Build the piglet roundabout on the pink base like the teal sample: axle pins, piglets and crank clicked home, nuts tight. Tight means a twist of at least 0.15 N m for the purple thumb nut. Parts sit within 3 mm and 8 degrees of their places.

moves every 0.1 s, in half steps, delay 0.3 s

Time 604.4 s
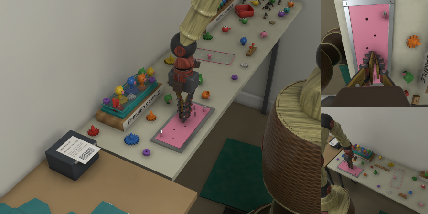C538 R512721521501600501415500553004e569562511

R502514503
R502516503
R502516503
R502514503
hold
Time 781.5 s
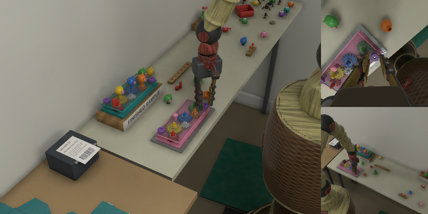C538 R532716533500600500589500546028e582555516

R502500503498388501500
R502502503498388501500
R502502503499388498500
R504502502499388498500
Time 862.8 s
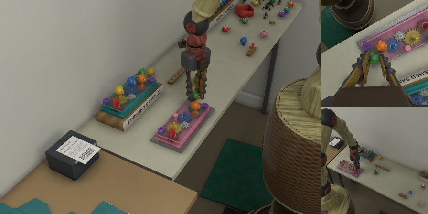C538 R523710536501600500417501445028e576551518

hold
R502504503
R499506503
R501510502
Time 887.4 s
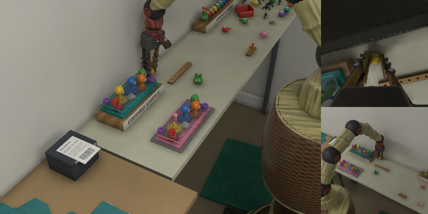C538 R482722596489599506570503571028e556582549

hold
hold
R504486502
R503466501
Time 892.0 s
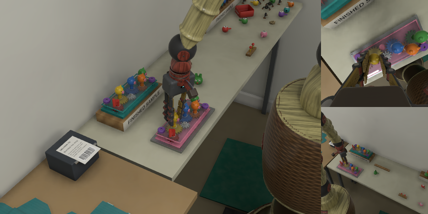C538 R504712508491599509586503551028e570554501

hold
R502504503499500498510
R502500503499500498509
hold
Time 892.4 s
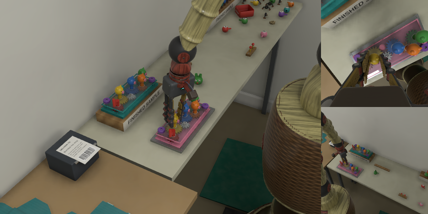C538 R504713508491599509586503551028e569555501

hold
hold
hold
hold
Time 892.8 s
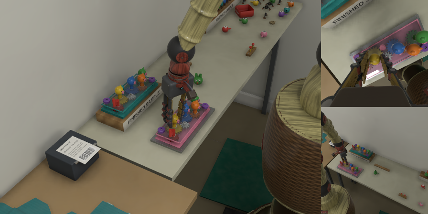C538 R504713508492599509586503551037e569555501

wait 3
R502482503
R502464503498498501500
R502458503498494501500
R503468501496488498500
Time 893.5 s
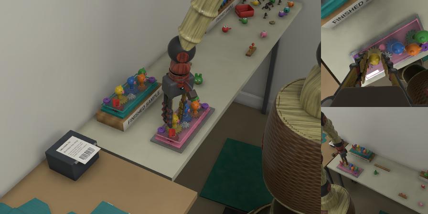C538 R504712508492599509586503551037e570554501

R500484500496478493500
R498494501493470493500
R498500501492466491500
R500500500492466491500
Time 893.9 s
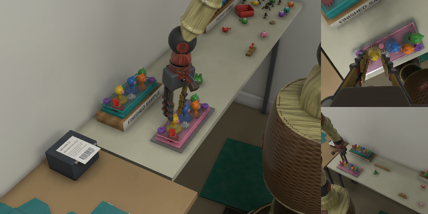C538 R504705508492599507581503558037e575550501

R500502500494466492500
R501500502494468492500
R501500502497480495500
R502500503499492498500
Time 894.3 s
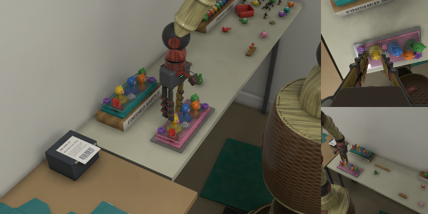C538 R503705507497600501565501576037e572551502

R504502502
R504500502500500500463
hold
hold
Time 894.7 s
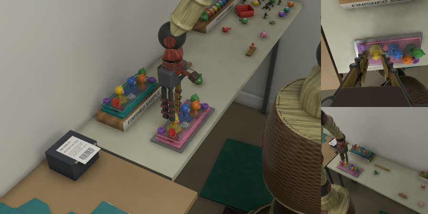C538 R503705507500600500558500582037e571552503

hold
hold
hold
hold
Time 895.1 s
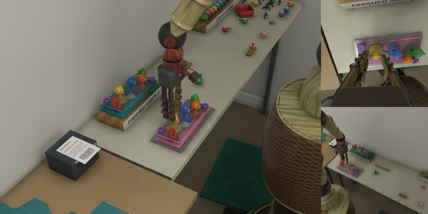C538 R503705507500600500558500581035e571552503

hold
hold
hold
R502502503
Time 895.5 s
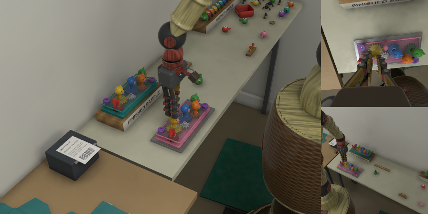C538 R503705507500600500558500581003e571552503

R502508503
R502514503
R502518503
R502518503
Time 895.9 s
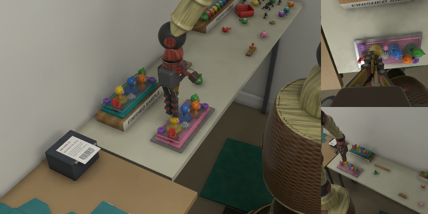C538 R503705507500600500558500581000e571552503

R504518502
R504522502
R504524502
hold
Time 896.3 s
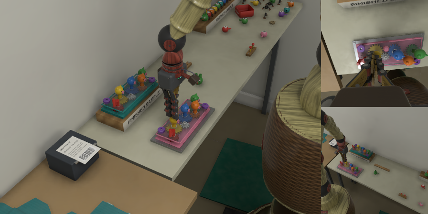C538 R503707507500600500558500581000e569553503

hold
R504500502
R504476502497500499540
R508444502498500501540
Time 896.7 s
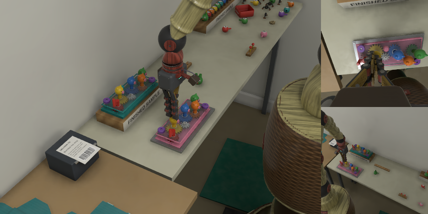C538 R503708507500600501558500581000e569554503

R518418502498500501540
R533412502498500501540
R542422501500500500540
R542438498500500500540
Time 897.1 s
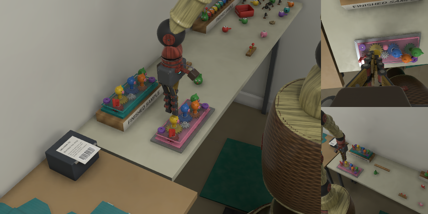C538 R504698507500600500558500581000e577548502

R538456499499500498540
R524476501499500498540
R511492505499500498540
R502502503499500498533
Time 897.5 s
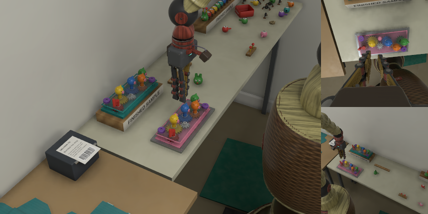C538 R512685506499600500558500581028e592541500

hold
hold
R505500504
hold
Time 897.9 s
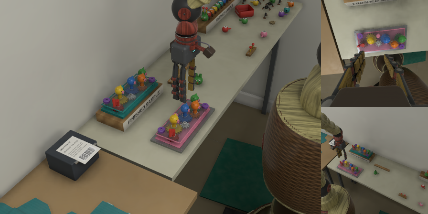C538 R513684506500600500558500581064e593541499

R506500506
R503500505
hold
hold
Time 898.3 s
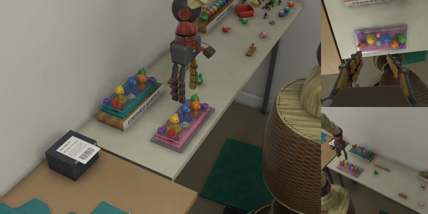C538 R513684506500600500558500581070e593541499

hold
hold
hold
hold
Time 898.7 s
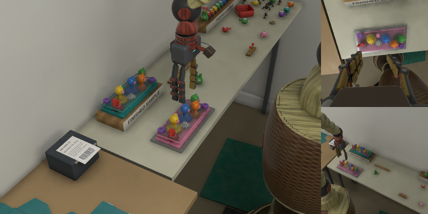C538 R513684506500600500558500581070e593541499

hold
hold
hold
hold
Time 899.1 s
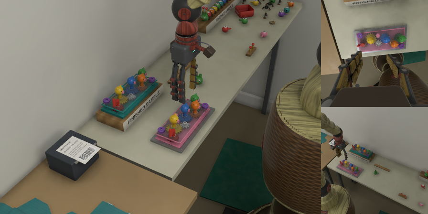C538 R513684506500600500558500581070e593541499

done
